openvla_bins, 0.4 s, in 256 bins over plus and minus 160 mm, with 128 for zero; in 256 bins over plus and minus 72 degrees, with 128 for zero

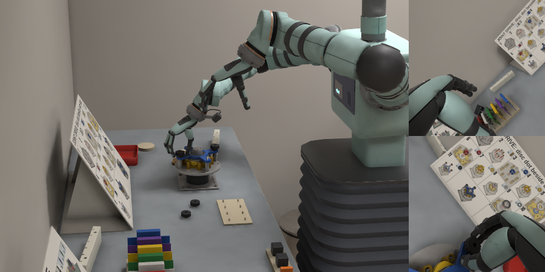R -72 50 2063, 0 94 35, -97 9 -24, 31, tips 12 18 105, 18 61 106, 3 61 105. L 47 -67 1531, -1 94 34, 99 -3 11, 81, tips 13 10 103, 18 -89 104, 3 -90 105. Base. Camera 859, 0 -94 -34

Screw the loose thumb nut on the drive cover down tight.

128 127 129 129 54 101 105 129 129 128 127 128 128 128 129 128 128 128 128 128 128 128 255 128 128 128 128 128 128 128 128 128 128 128 128
